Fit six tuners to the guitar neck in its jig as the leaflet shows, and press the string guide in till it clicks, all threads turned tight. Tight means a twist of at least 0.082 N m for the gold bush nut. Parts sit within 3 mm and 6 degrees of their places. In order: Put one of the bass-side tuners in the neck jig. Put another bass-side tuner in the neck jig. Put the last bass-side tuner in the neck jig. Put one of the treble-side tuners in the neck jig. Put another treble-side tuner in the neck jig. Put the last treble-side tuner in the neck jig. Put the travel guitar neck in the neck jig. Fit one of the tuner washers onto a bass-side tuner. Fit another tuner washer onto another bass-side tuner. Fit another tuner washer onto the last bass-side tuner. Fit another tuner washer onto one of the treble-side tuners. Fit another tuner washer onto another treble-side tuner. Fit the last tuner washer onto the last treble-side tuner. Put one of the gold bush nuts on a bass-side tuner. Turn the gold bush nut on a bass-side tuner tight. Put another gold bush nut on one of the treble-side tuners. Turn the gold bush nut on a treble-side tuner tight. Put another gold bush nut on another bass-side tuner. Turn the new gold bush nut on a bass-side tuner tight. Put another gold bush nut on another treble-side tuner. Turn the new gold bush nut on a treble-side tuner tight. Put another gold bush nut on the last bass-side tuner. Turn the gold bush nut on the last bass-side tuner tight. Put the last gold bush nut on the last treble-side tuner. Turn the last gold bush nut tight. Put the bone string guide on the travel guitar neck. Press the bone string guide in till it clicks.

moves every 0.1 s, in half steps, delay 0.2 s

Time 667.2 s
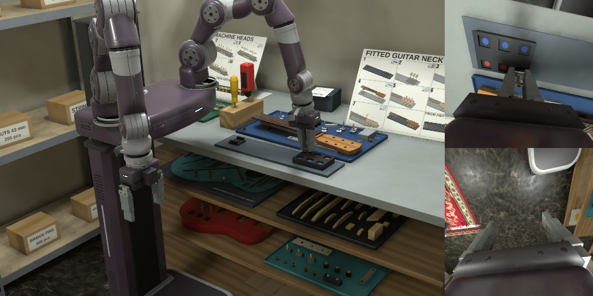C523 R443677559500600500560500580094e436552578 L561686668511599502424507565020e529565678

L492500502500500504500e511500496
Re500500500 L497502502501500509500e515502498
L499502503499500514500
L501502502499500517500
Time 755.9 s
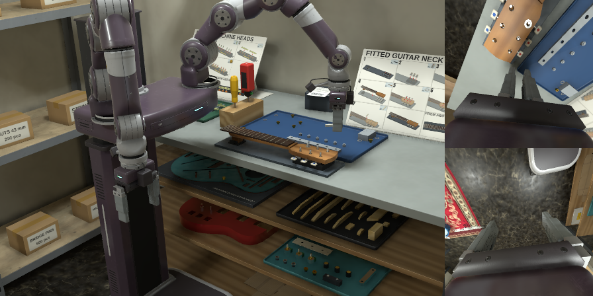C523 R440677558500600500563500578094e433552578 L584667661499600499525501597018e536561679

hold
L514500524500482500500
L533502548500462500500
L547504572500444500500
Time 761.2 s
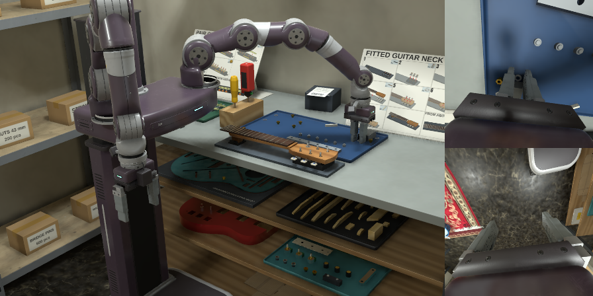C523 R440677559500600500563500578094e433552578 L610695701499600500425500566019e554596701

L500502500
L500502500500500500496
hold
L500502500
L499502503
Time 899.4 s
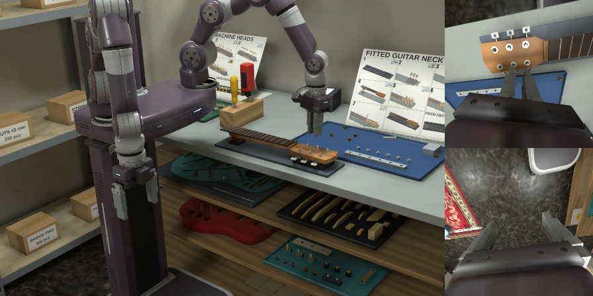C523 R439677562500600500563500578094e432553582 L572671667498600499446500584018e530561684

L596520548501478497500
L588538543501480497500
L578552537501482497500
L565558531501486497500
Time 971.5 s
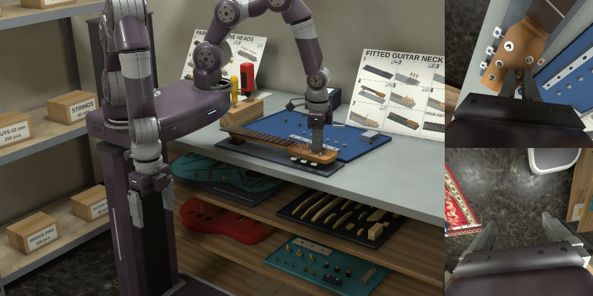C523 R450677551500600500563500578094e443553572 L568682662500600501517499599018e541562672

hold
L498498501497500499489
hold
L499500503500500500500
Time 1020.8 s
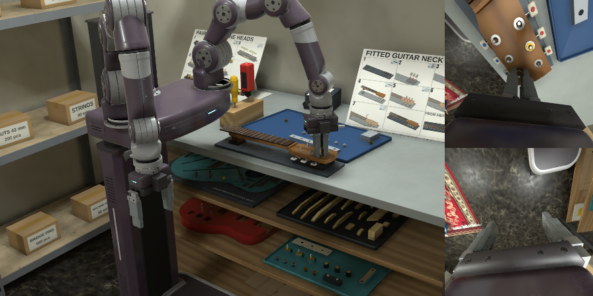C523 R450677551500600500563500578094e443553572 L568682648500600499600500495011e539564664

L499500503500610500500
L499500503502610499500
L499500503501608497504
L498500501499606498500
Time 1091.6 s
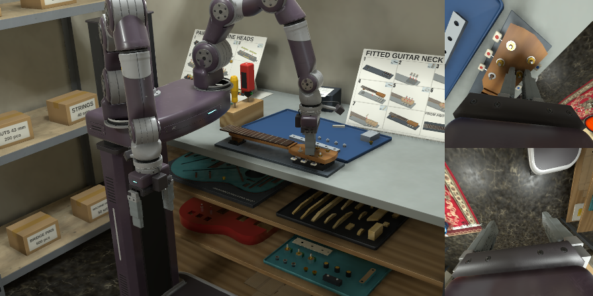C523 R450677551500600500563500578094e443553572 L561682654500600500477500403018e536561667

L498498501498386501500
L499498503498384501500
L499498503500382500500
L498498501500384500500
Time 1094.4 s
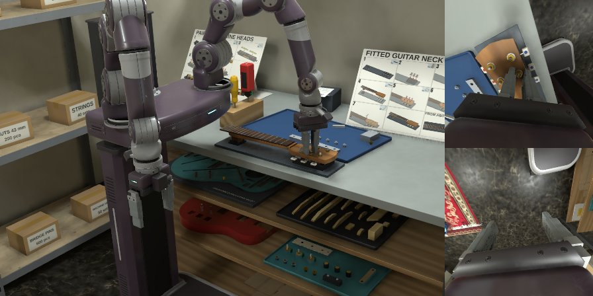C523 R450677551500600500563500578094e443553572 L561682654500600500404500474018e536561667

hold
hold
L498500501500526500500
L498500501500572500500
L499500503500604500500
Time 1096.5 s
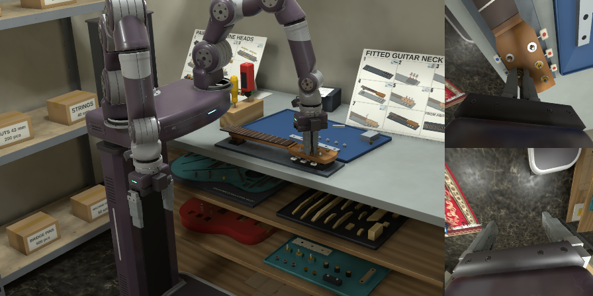C523 R450677551500600500563500578094e443553572 L561682654500600500600500500011e536561667

L499500503500616500500
L499498503500616500500
L499498503499616498500
L499498503501614497500
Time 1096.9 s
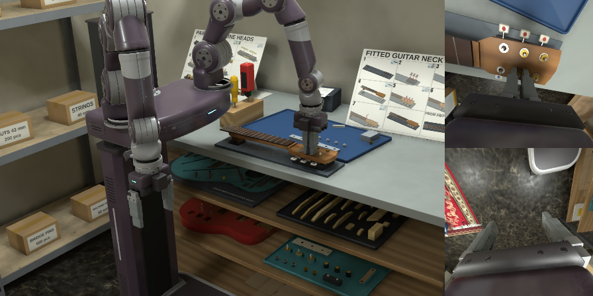C523 R450677551500600500563500578094e443553572 L561682654499600500564500423011e536561667

L499498503502616499500
L499498503500590500500
L499498503500544500500
hold
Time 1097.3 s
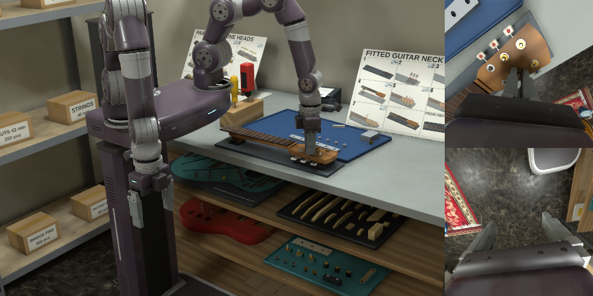C523 R450677551500600500563500578094e443553572 L561682654500600500485500401011e536561667

hold
L499498503500500500510
L499498503500500500507
L501498502500492500500
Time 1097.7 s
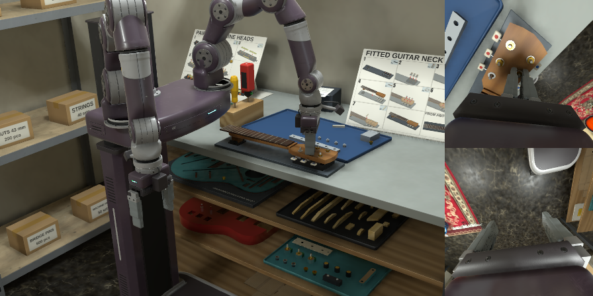C523 R450677551500600500563500578094e443553572 L561682654500600500474500403013e536561667

L500498500500450500500
L498498501500408500500
L498498501500388500500
L498500501499384498500
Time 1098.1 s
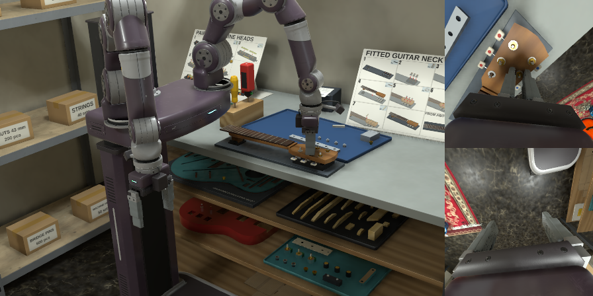C523 R450677551500600500563500578094e443553572 L561682654500600500499500400018e536561667

L498500501497384499500
L499498503498384501500
L499498503499384503500
L498498501500384500500
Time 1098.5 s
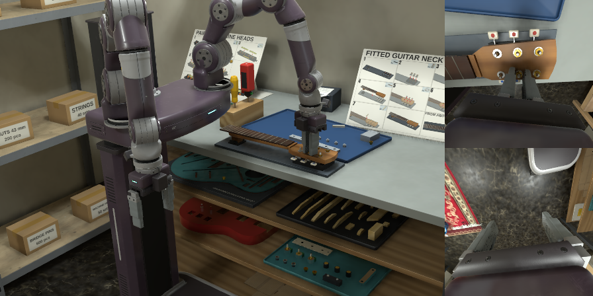C523 R450677551500600500563500578094e443553572 L561682654500600499576499435018e536561667

L498498501500384500500
L498498501498384501500
L498500501498384501500
L498500501498384501500
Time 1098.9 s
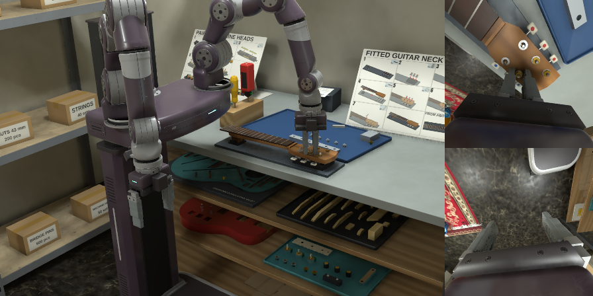C523 R450677551500600500563500578094e443553572 L561682654500600500599500516018e536561667

L499498503500384500500
L499498503500384500500
L498498501498384501500
L500498500498384501500
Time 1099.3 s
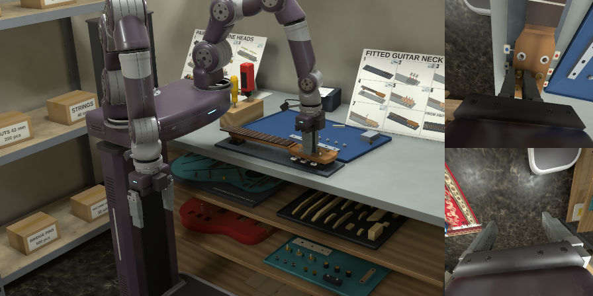C523 R450677551500600500563500578094e443553572 L561682654500600500552500586018e536561667

L500498500498384501500
L498500501498384501500
L499500503500384500500
L499498503500384500500
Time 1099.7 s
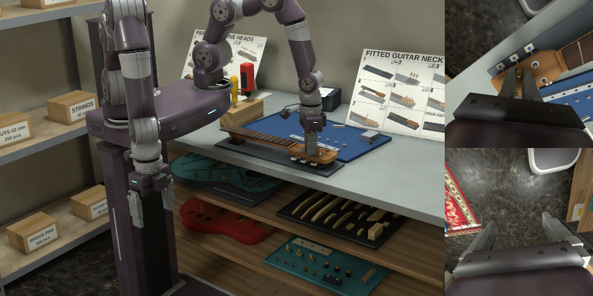C523 R450677551500600500563500578094e443553572 L561682654500600500467500594018e536561667

L498498501497384499500
L498498501497384499500
L498498501500384500500
L498498501500394500500
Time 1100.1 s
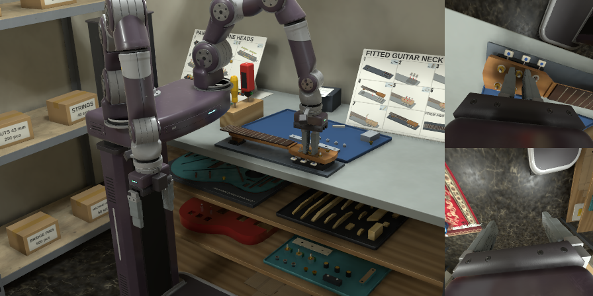C523 R450677551500600500563500578094e443553572 L561682654500600500406500535018e536561667

L498500501500434500500
L499500503500476500500
hold
hold
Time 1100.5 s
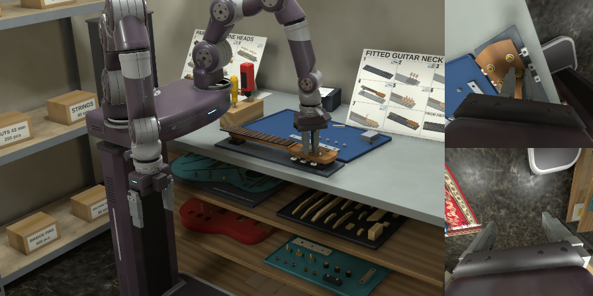C523 R450677551500600500563500578094e443553572 L561682654500600500403500474018e536561667

L498498501500500500489
hold
hold
hold
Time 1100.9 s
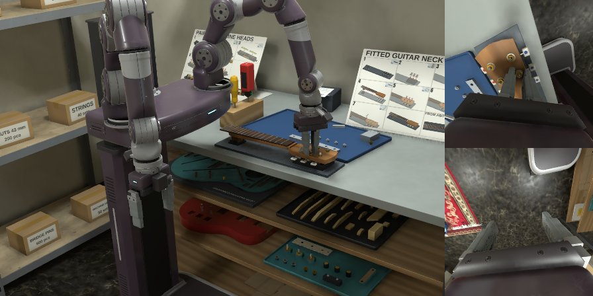C523 R450677551500600500563500578094e443553572 L561682654500600500404500474011e536561667

L500498500500508500500
L500498500500546500500
L498500501500586500500
L498500501500604500500
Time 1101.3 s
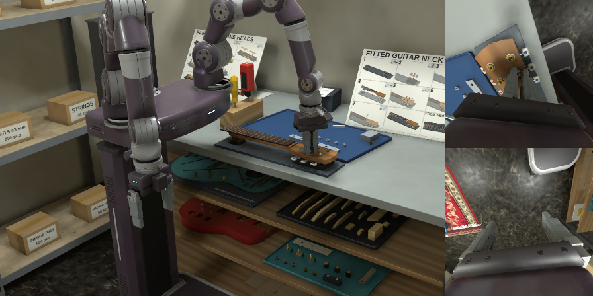C523 R450677551500600500563500578094e443553572 L561682654500600501402500481011e536561667

L498500501500608500500
L498500501500610500500
L498500501500610500500
L498498501500610500500
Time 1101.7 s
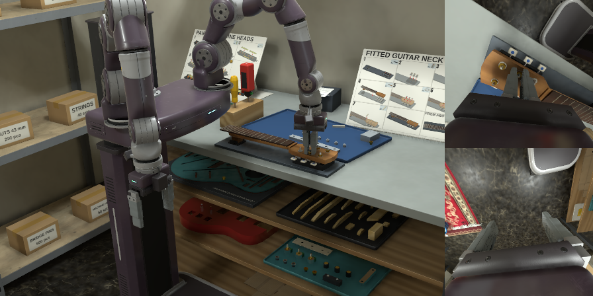C523 R450677551500600500563500578094e443553572 L561683654500600500416500555011e536561667

L499498503500608500500
L499498503502608499500
L498498501502610499500
L498498501502610499500
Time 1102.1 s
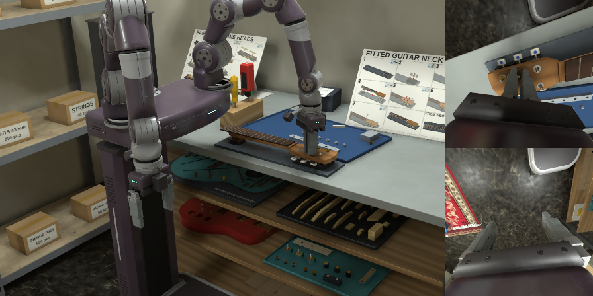C523 R450677551500600500563500578094e443553572 L561683654500600499483501598011e536561667

L498498504502610499500
L498498504502610499500
L498498504503610501500
L499498503503608501500
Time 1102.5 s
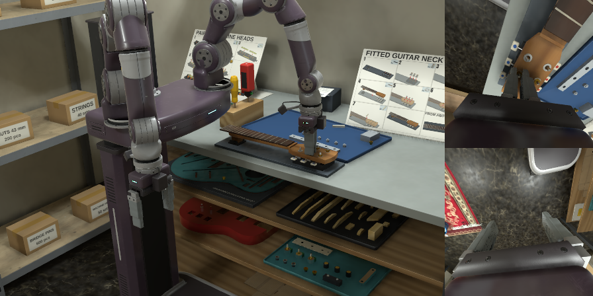C523 R450677551500600500563500578094e443553572 L561683654500600499561500579011e536561667

L499498503500608500500
L499498503500608500500
L499498503502610499500
L499498503501610497500
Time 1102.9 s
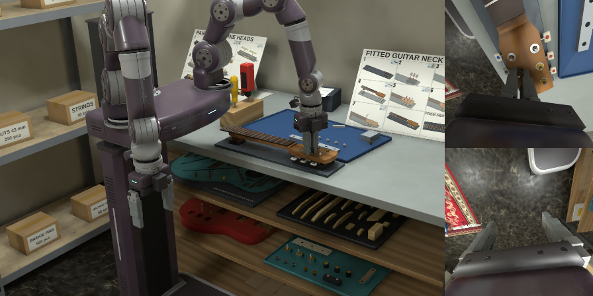C523 R450677551500600500563500578094e443553572 L561683654500600499600501510011e537561667

L499498503501610497500
L499498503502610499500
L499498503502610499500
L499498503500610500504
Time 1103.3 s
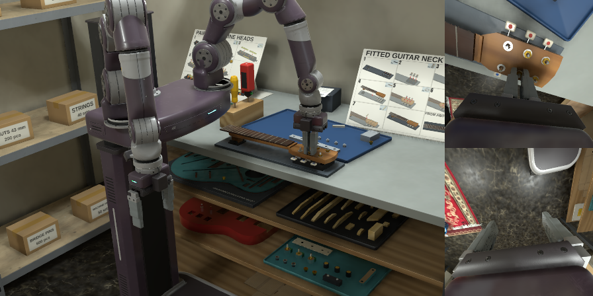C523 R450677551500600500563500578094e443553572 L561683654500600500575500434012e536561667

L499498503500602500500
L499498503500564500500
L498498501500524500490
hold
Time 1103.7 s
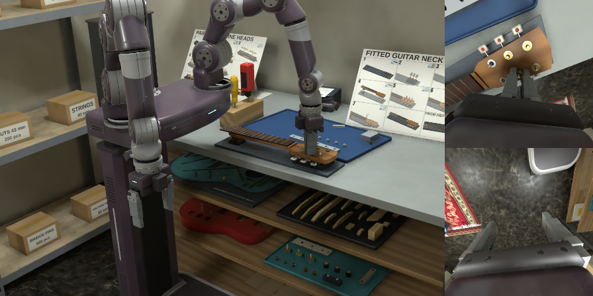C523 R450677551500600500563500578094e443553572 L561683654500600500509500400013e536561667

hold
hold
hold
L499498503500498500510
L499498503500498500507
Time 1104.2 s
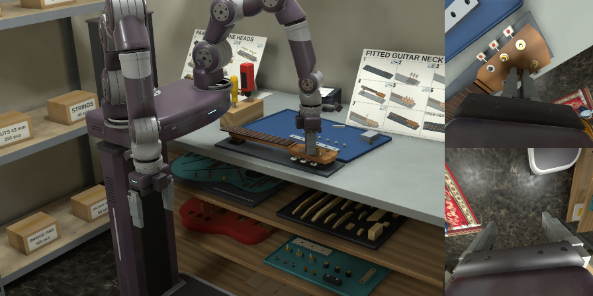C523 R450677551500600500563500578094e443553572 L561683654500600500504500400013e536561667

L498500501
L498500501
L498488501
L498470501
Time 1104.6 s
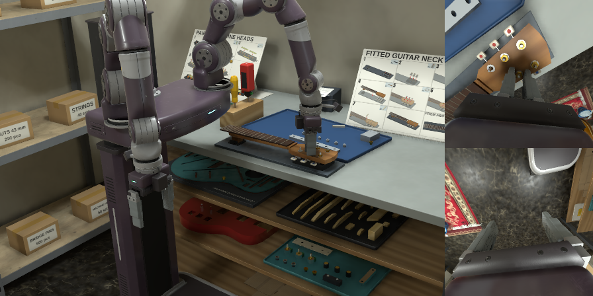C523 R450677551500600500563500578094e443553572 L561683654500600500505500400020e537561667

L498462501
L499466503
L499478503
hold
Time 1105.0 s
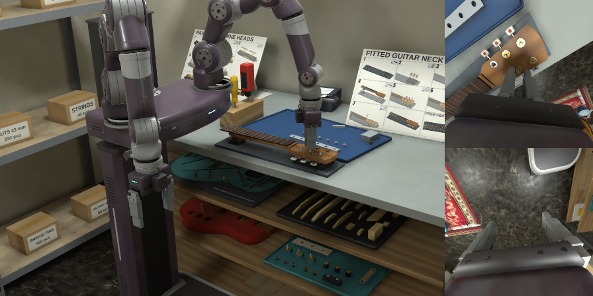C523 R450677551500600500563500578094e443553572 L561676654500600500505500400020e533556669

hold
hold
L500498523500480500500
L502498550499456498500
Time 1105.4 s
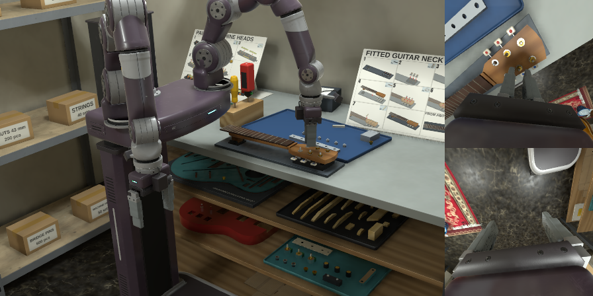C523 R450677551500600500563500578094e443553572 L561675654500600500505500400020e533556669

L504498572499434498500
L504500589500420500500
L505500595501414502500
L504500597501412502500
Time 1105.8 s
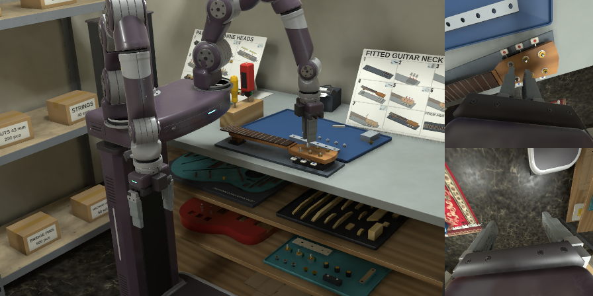C523 R450677551500600500563500578094e443553572 L562675668500600499548499412020e534554677

L504498597500410500500
L504498597502408499500
L504498597503408501500
L504500597503410501500
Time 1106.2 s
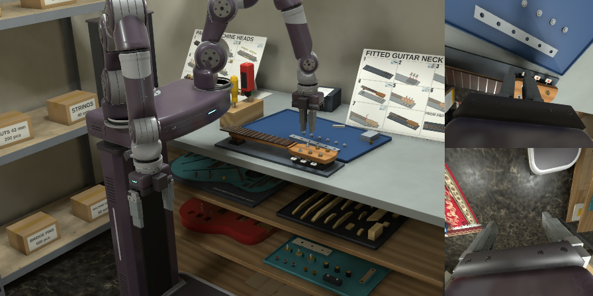C523 R450677551500600500563500578094e443553572 L563675688500600499592499461020e535554690

L504500600503410501500
L504498600502410499500
L504498597502410499500
L504498597501410502500
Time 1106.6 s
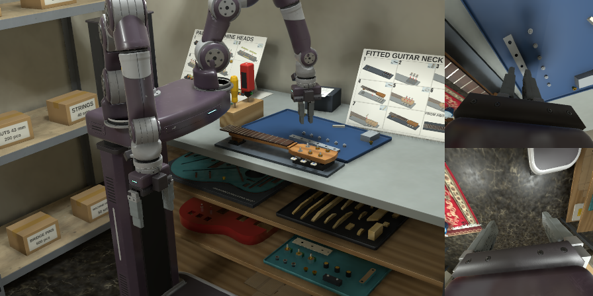C523 R450677551500600500563500578094e443553572 L565675709500600499596500527020e535555703

L504500597501410502500
L504500597503410501500
L503498596503410501500
L503498596502410499500
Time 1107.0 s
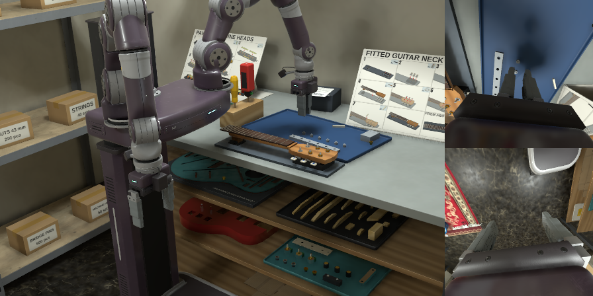C523 R450677551500600500563500578094e443553572 L566675729500600499558501582020e535557715

L503498598502410499500
L503500598501410502500
L504508597501410502500
L505520595502412499500
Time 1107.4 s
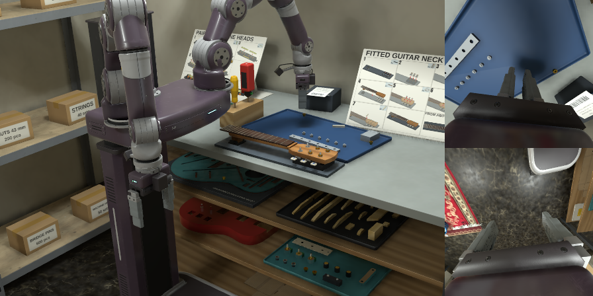C523 R450677551500600500563500578094e443553572 L567675750500600499495501600020e534562727

L504530581502422499500
L503536568502434499500
L501532553503452501500
L501524537503468501500
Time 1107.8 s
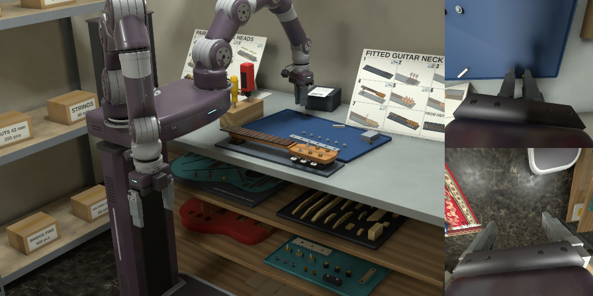C523 R450677551500600500563500578094e443553572 L569681767500600498440501580020e535571737

L500512516502484499500
hold
hold
L497498499502500499500
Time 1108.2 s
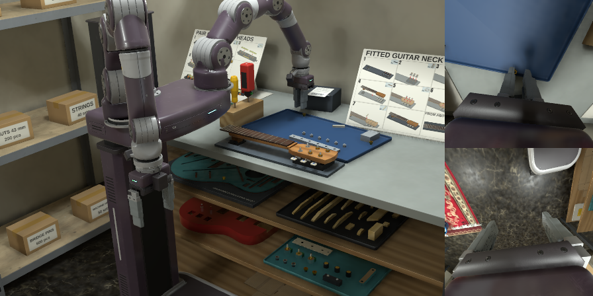C523 R450677551500600500563500578094e443553572 L569685772500600499429501570020e536576740

hold
L503504498500502500500
L508516493500506500500
L509524492502506499500
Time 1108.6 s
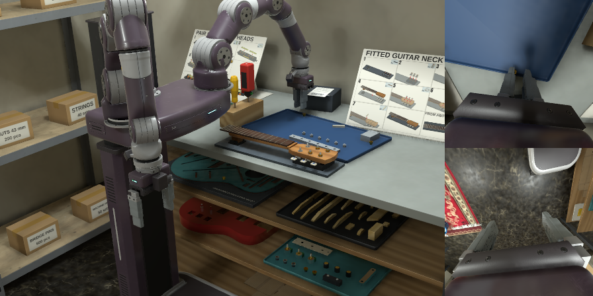C523 R450677551500600500563500578094e443553572 L569685772500600500429500571020e536576740

L506524494502504499500
L502520496
L501518497500502500500
L499512498
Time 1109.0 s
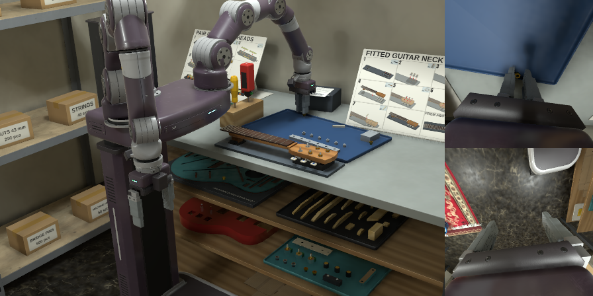C523 R450677551500600500563500578094e443553572 L571691771500600500432500573020e538580740

hold
hold
L497498499500500500488
hold
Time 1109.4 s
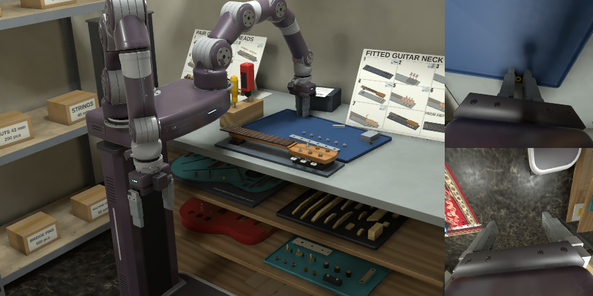C523 R450677551500600500563500578094e443553572 L571693771500600500432500573020e538581741

L499498498
hold
hold
hold
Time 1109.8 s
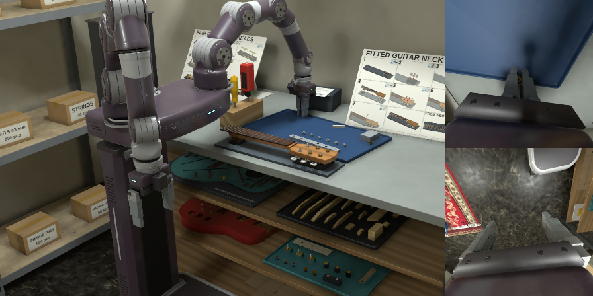C523 R450677551500600500563500578094e443553572 L571693771500600500432500573011e538581741

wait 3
L498496497
hold
L497498499
hold
L499494498
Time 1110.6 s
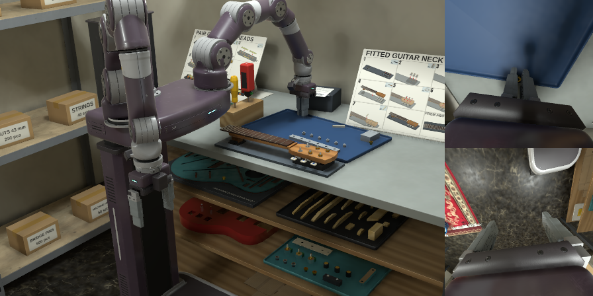C523 R450677551500600500563500578094e443553572 L571693770500600500432500573011e538581741

L498472489502496499500
L497448476502490499500
L494432443500474500500
L492428412498460501500
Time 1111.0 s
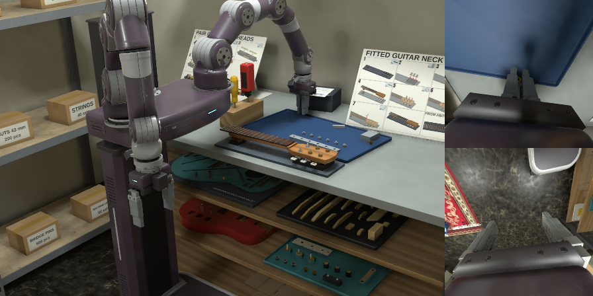C523 R450677551500600499563500578094e443553572 L571687768501600501430500571011e537576738

L490430394498452501500
L492434388497448499500
L491450384496446500500
L491464380496444500500
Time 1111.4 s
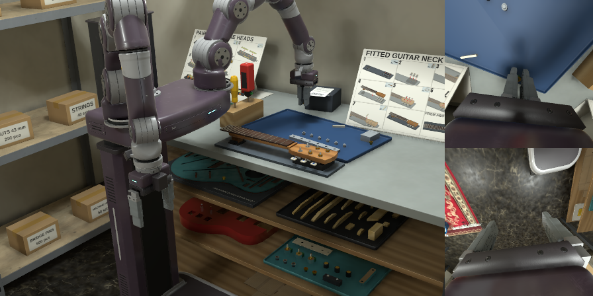C523 R450677551500600500563500578094e443553572 L569673747501600502410500544011e534559723

L490482373497442499500
L489492369497440499500
L489498369496440500500
L489500369496440500500
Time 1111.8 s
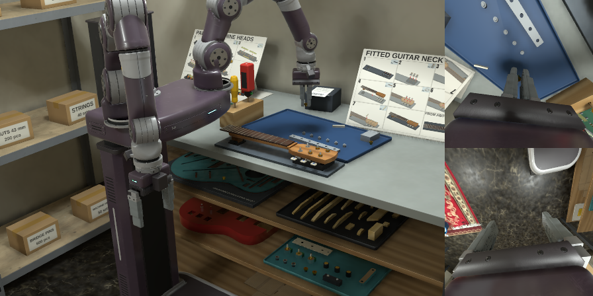C523 R450677551500600499563500578094e443553572 L567668721500600502400500502011e532552708

L489500369497440499500
L491500371496438498500
L491500371496440498500
L491500375496442500500
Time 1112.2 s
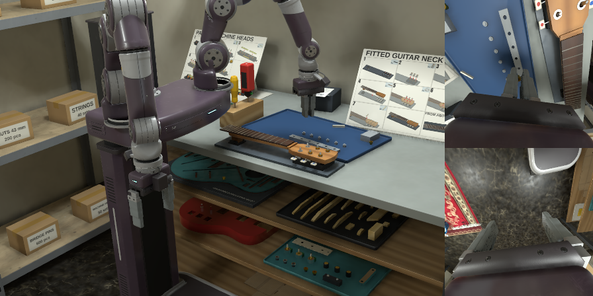C523 R450677551500600500563500578094e443553572 L565668693500600502409501458011e531550692

L489500392496450500500
L491504415496460500500
L496512446497474499500
L497522472497486499500
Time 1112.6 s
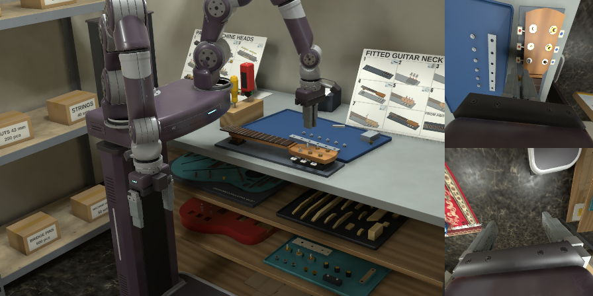C523 R450677551500600500563500578094e443553572 L563668670499600501431501428011e530550679

L498528489
L501528497
L500518500
L498506501
